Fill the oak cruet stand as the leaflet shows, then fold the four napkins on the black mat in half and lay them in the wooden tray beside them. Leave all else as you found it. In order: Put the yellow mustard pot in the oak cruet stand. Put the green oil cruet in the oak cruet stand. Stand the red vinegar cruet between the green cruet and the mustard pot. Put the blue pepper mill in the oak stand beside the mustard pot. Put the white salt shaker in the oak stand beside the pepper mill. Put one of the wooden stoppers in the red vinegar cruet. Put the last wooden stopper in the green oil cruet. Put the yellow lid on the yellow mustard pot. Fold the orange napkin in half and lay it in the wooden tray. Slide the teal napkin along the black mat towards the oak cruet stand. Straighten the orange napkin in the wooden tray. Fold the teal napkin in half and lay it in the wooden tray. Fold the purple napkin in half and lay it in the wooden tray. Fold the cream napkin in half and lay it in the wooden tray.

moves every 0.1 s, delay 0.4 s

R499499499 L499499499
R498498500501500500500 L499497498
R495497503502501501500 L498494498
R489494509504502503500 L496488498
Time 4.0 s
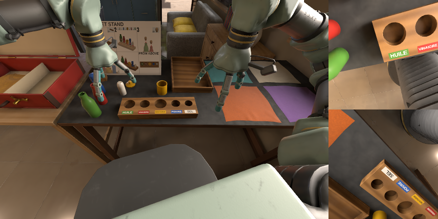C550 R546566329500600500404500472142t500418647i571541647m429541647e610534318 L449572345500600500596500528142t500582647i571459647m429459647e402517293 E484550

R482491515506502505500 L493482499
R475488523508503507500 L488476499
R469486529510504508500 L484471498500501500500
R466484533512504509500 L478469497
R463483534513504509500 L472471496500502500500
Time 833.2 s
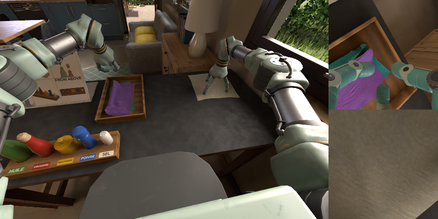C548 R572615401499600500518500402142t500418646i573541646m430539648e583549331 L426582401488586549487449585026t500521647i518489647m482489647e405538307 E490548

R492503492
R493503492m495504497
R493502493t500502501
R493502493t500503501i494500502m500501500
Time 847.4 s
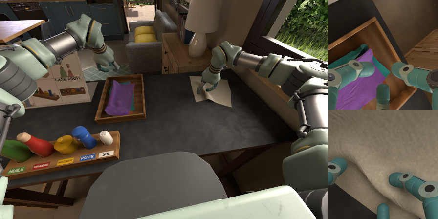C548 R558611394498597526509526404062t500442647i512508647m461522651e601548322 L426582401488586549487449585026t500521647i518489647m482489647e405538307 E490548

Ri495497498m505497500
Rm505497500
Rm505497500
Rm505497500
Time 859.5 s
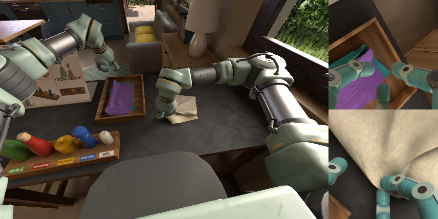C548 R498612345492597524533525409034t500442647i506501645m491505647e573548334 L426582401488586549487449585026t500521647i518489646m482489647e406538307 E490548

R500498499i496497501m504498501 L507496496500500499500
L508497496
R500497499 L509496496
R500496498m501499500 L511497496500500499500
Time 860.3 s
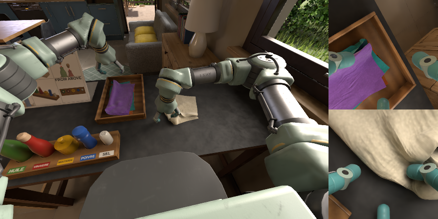C548 R498612345492597524533525409065t500460647i535520646m465521647e573547334 L429581400489586549487450585081t500549647i542476646m458476647e406537307 E490548

R501485498 L535498495498502497500
R502484498 L538498495498502497500
R502484498 L538498495498502497500
R502484497 L539498494498503497500
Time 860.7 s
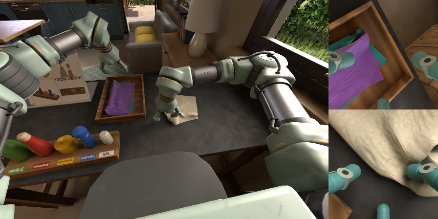C548 R499610345492597524533526409065t500460647i535520646m465520646e573546334 L436581399491587549486451586081t500549647i542476646m458476647e409537309 E490548

R503485496 L539499494498503497500
R504487495500501501500 L540500493498503497500
R506489494499502502500 L541501493498503498500
R508491492499503503500 L542504491498504499500
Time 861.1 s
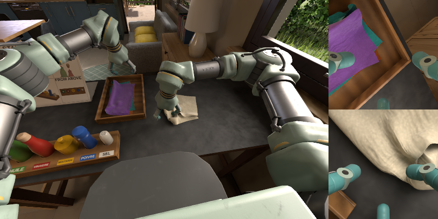C548 R499605345492597524533526409065t500460647i535520646m465520646e574543334 L448581398495588547487453587081t500549647i542476646m458476647e415536311 E490548

R509492491498504503500 L544506490498505500500
R509493491498504503500 L545507489497505500500
R510493491498504502500 L545507489497505501500
R510493491498504502500 L545507489497504501500
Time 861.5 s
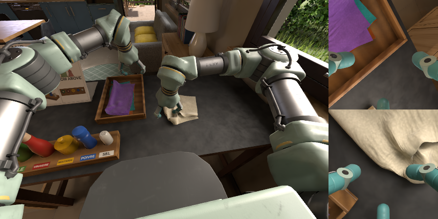C548 R500602344491597524532525409065t500460647i535520646m465520646e576541333 L461581397499589545489456589081t500549647i542476646m458476647e422536313 E490548

R510493490498503502500 L545507489498504501500
R509493490498504503500 L545508489498505501500
R509493490498504503500 L545508489498505501500
R509493490498504503500 L544508489498505501500
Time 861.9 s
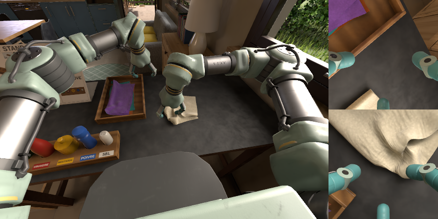C548 R503600341489597522527524407065t500460647i535520646m465520646e580541332 L476584394501591542494458591081t500549647i542476646m458476647e431537315 E490548

R509493490498504502500 L544508488498505501500
R509493490498503502500 L544508488498505500500
R509493490498503502500 L544507488497505500500
R508493491499503502500 L541507489498504500500
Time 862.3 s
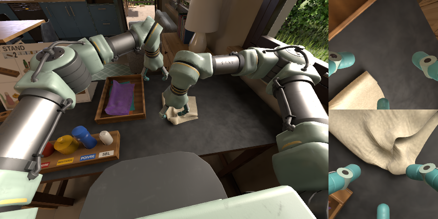C548 R507598338487597520522523405065t500460647i535520646m465520646e585541330 L490587391502592539499461592081t500549647i542476646m458476647e442537316 E490548

R507494492499503502500 L537506490498504501500
R506495494499503502500 L528504492
R504496495 L520502494499502500500
hold
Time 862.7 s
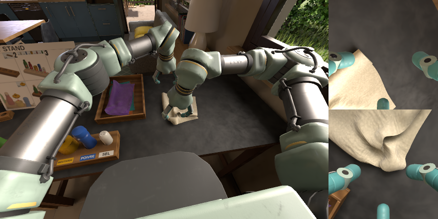C548 R510596335485597519518521404065t500460647i535520646m465520646e588542328 L505590388503593536504463593081t500549647i542476646m458476647e455539316 E490548

L504500497
hold
hold
hold
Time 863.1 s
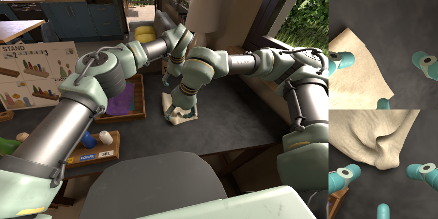C548 R512595334483597518515521403065t500460647i535520646m465520646e591542327 L514591386503594535507465593081t500549647i542476646m458476647e462540315 E490548

hold
hold
L498498498
R498499499 L497499498
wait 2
